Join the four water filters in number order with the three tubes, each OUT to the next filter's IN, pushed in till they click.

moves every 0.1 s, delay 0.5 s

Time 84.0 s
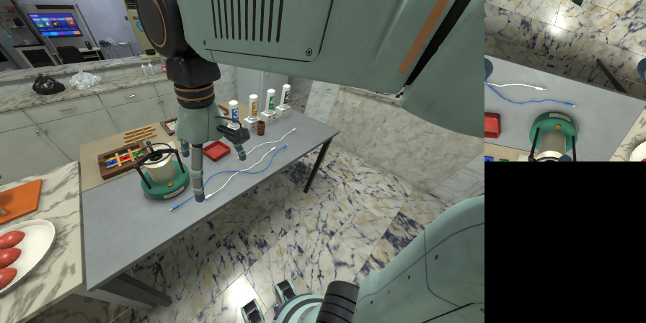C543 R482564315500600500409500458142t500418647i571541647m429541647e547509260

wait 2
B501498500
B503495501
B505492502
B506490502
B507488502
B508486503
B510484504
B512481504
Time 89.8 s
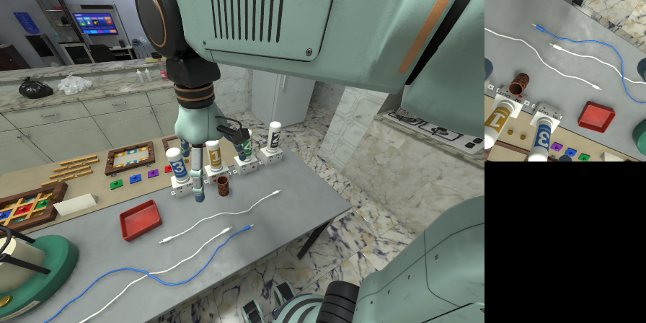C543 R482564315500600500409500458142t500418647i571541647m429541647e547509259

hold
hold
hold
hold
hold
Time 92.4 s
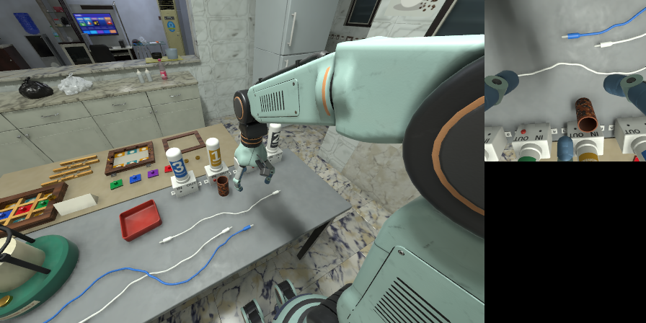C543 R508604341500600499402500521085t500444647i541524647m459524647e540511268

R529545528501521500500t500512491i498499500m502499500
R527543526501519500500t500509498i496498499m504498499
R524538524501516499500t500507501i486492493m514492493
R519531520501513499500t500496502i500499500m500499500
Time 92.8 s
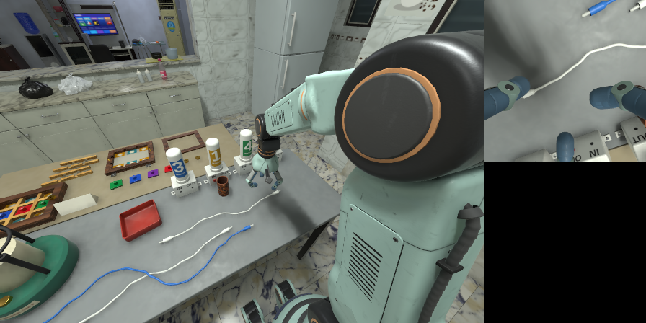C543 R521625354500600499416500554055t500456645i527516634m473516634e537516284

R514523514501509500500t500498498
R510515509501506500500t500502496i504502502m496502502
R505507504t500503498i503502502m497502502
R501502502500501500500i501501501m499501501
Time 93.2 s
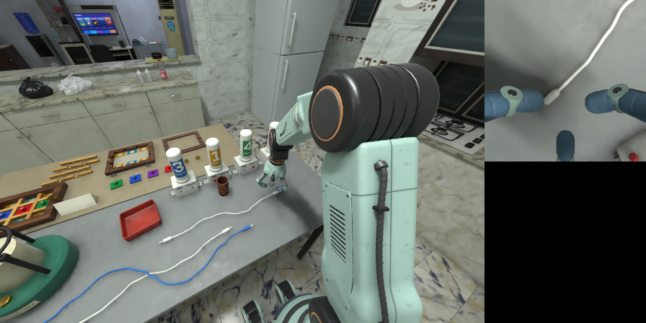C543 R535647367500600499439500580038t500472634i523513632m477513632e539528306

hold
R500500500
R499502499t500501500i499500500m501500500
R495508499500499500500t500503498i496498498m504498498
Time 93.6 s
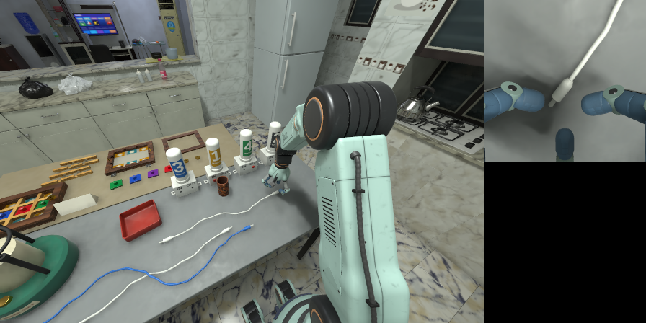C543 R541656373500600500450500587036t500473632i522512632m478512632e541533312

R490516499t500501500i499500500m501500500
R489520499500499500500t500502499i498498499m503498499
R492520499500499500500t500499501i501500501m499500501
R496517499t500502499i498498499m502498499
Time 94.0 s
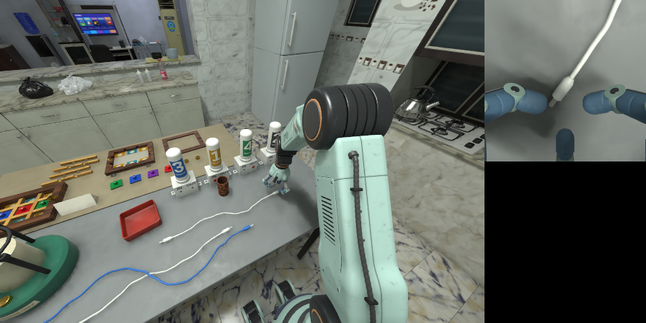C543 R541656373500600500450500587037t500473633i523513633m477513633e541533312

R498511500t500500501i501501501m499501501
hold
R500501500i501501501m499501501
hold
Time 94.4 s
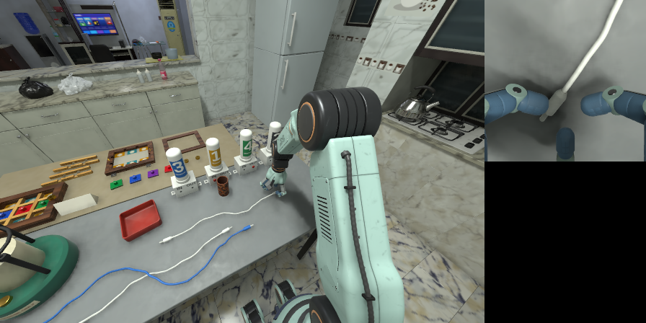C543 R537663373500600500449500586032t500475632i521512632m480512632e539537316

hold
R500501500
R500502500
R500503500
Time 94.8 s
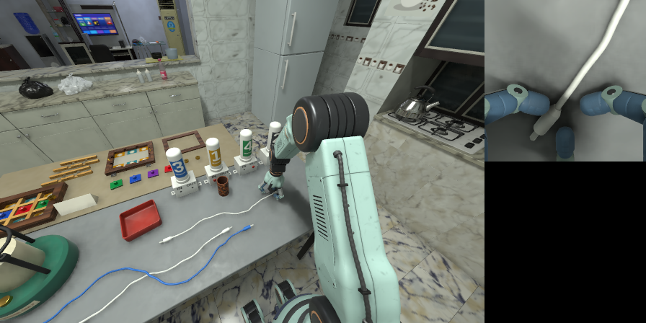C543 R537667373500600500449500586032t500475633i521512632m479512632e538538318

R500503500
R500503500
R500503500
R500500500
hold
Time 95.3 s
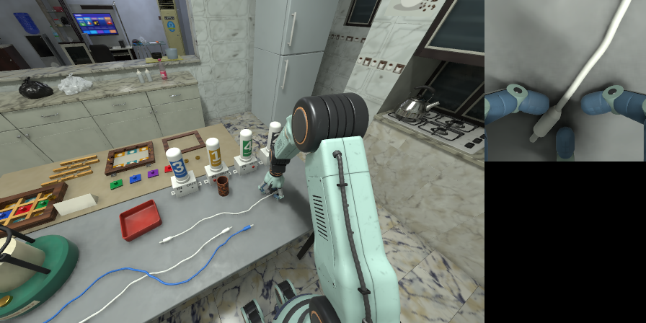C543 R537668373500600500449500586033t500475633i521512633m479512633e538539318

hold
hold
hold
hold
R499501500500499500500t500506500i496497500m504497500
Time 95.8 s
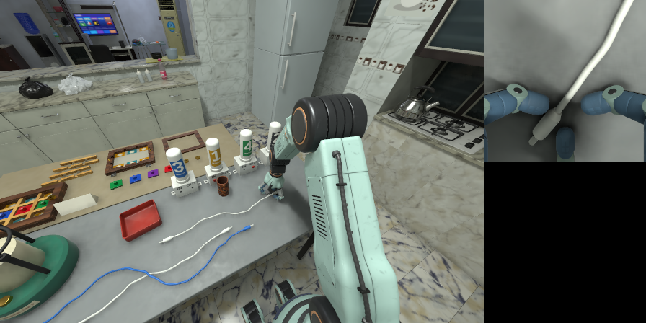C543 R537668373500600500449500586033t500475633i521512633m479512633e538539318

R499502499
R499502499501499500500i496497500m504498500
R500503500t500503500i496498500m504498500
Rt500503500i496498500m504498500
Ri496498500m504498500
Rt500503500i496498500m504498500
Rt500498500i496498500m499500500
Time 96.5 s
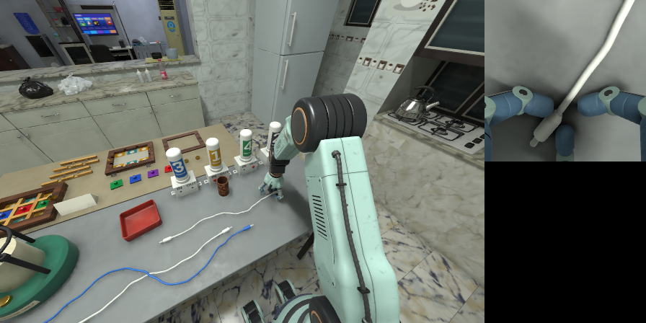C543 R536668373500600501448499585024t500481633i518510632m483510632e538539318

Ri496498500
Ri496498501
hold
Rt500499501i497498501
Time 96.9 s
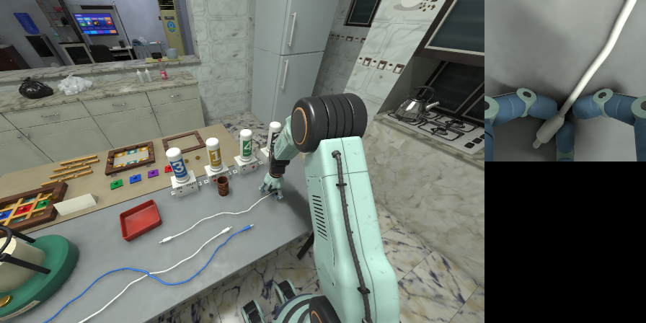C543 R536669373500600501448499585017t500483632i514508632m486508632e538539318

Ri496498501
Ri496498501
Ri496498501
Ri496498501
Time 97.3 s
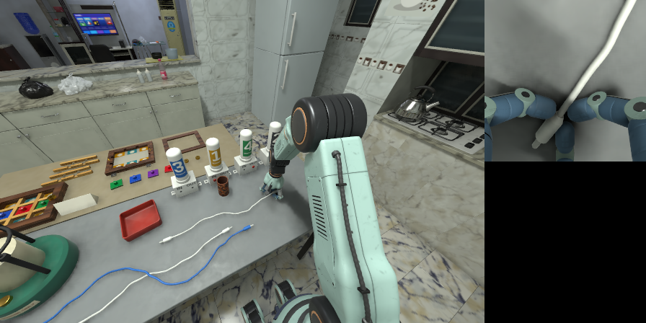C543 R536669373500600501448499585014t500482632i509505632m485508632e538539318

Ri496498501
Rt500501500i500499500
Rt500504499i497498497m504498498
R501501499t500511494i489493489m514493491
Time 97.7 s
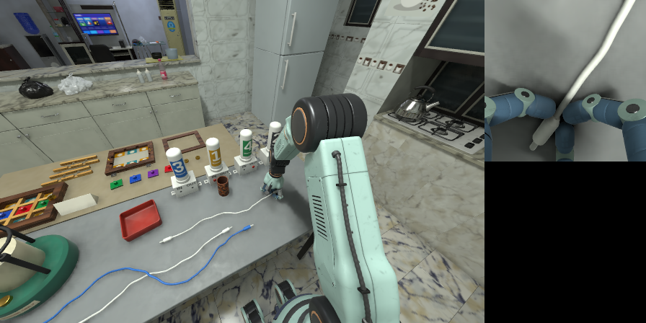C543 R536669373500600501448499585011t500481632i504503632m485508632e538539318

R501498500t500518488i480488477m522488481
R501493502499495500500t500522483i475485468m524486475
R503488504500488500500t500520486i476486473m520488481
R506486507500482500500t500516490i479487480m516490486
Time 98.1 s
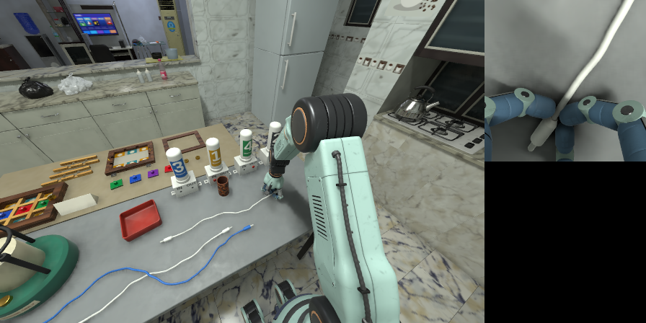C543 R536669373500600501448499585010t500482632i502502632m485508632e538539318

R508486510500477500500t500512493i483489485m512492489
R511488514500474500500t500510494i485490488m510493492
R513489516500471500500t500512493i484489486m511493490
R514491516500469500500t500514491i481488482m514491487
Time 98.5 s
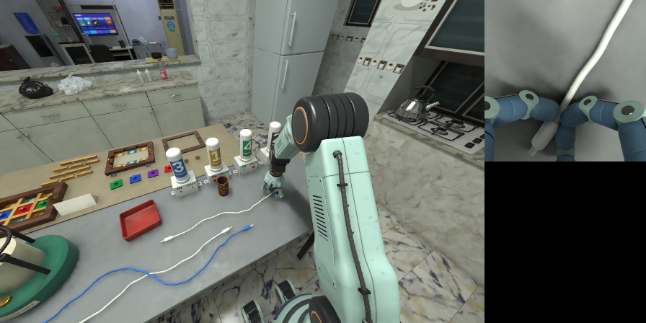C543 R537667373500600500443500582002t500486630i502502630m492505629e538539318

R515493517500468500500t500517488i478486478m517489483
R515495519500467500500t500519486i476485474m520488480
R514497519500468499500t500521484i474484470m522487476
R512498520500469499500t500523482i472483466m524486473
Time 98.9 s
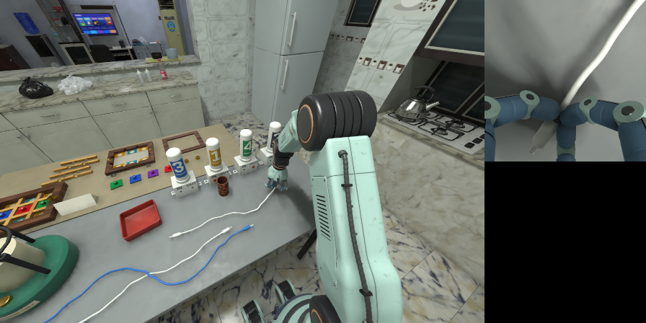C543 R541661378500600500418500557003t500485632i502502632m492506631e540537317

R509499522500469500500
R506502522500471500500
R503504522501473500500m524485472
R499505519501478500500t500520484i474483470m522486476
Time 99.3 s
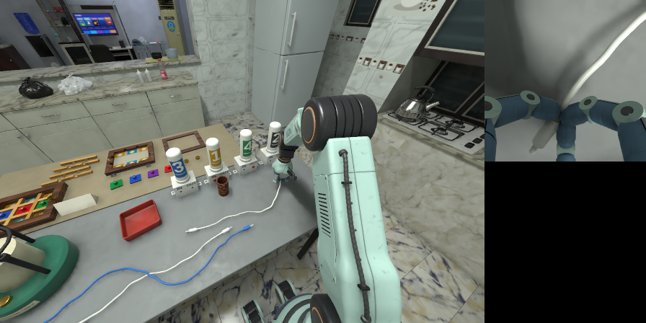C543 R547658386500600500401500511002t500486632i502503632m492505631e543540319

R497505515500484500500t500517487i477485476m518488481
R496504511500491500500t500514490i481487482m514490486
R497503507t500512492i484489486m511492489
R498502504
